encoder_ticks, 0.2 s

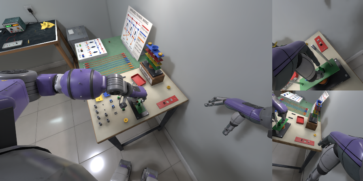R joints 17 92 -31 133 67 -33 28, 329 -249 201, -8 16 -98, 91 42 0, 96, tips 15 -12 123, 21 106 124, 4 106 125, -13 107 122. L joints 59 51 -82 116 42 -44 23, 372 80 88, 0 0 -100, -63 77 0, 9, tips 16 -29 124, 16 -62 126, 6 -44 63, -10 -43 57. Torso joints 524. Base. Camera 92 20 606, 56 16 -82, 27 -96 0
2243,3099,1698,3557,2809,1675,2365,96,15,-12,123,21,106,124,4,106,125,-13,107,122,2724,2630,1114,3372,2523,1543,2307,9,16,-29,124,16,-62,126,6,-44,63,-10,-43,57,524,0,0,2048

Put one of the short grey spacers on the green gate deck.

2243,3098,1698,3558,2806,1674,2367,96,15,-12,123,21,106,124,4,106,125,-13,107,122,2764,2693,1112,3408,2643,1562,2233,15,15,-26,124,15,-67,126,6,-43,71,-10,-42,62,524,0,0,2048
